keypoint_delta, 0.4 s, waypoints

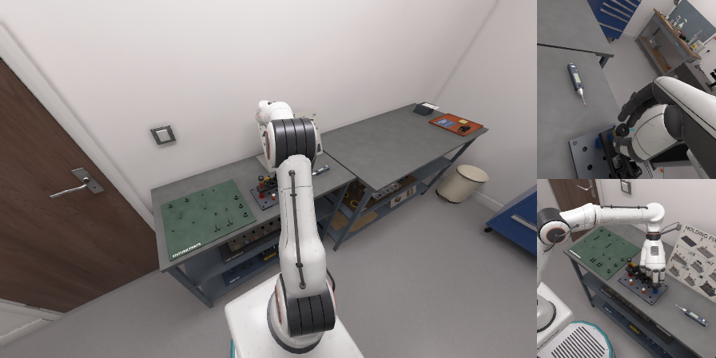R 122 588 694, -1 100 -1, 94 0 -35, 31, tips 22 40 177, 34 92 178, 8 92 178, -14 59 82, -31 58 74. Base. Head -28 45. Camera 745, 0 70 71, 100 0 0

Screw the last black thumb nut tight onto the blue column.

R497499499507500465497500538t499501500i500500500r500499508l501498510 B500500500 E500500
